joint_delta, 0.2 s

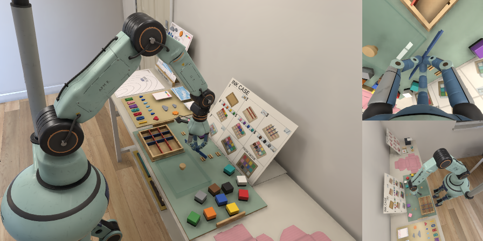R joints -3 36 103 -2 36 -9, 477 24 71, -3 -1 -100, 97 23 -4, 0, tips 0 -9 147, 6 4 146, -6 5 146. Torso joints 290. Base. Camera 12 -705 836, 38 71 -59, 90 -44 4

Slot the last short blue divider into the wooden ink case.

R470478543476477395501t500514492i485490489m514490490 B500500500
